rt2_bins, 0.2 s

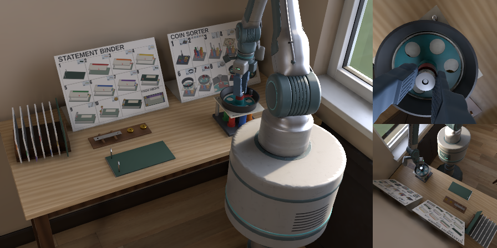R 463 -96 154, 0 -1 -100, 61 -80 1, 26. Base. Camera -826 689 1076, 74 -32 -59, -37 -93 3

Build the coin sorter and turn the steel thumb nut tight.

0 128 128 128 128 128 126 208 128 128 128
